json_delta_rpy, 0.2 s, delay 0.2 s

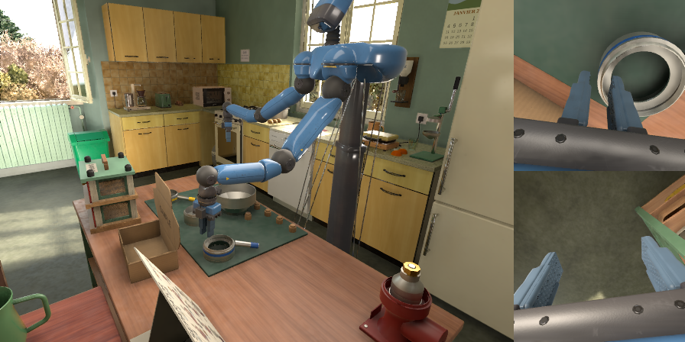R 469 -698 953, 0 0 -100, 0 100 0, 94. L 616 417 866, 4 -3 -100, -78 62 -5, 23. Base. Camera 586 1398 1453, -15 -93 -34, -99 15 2

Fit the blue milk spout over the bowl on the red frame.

{"left": {"position": {"x": 0.3, "y": -0.1, "z": -2.1}}}
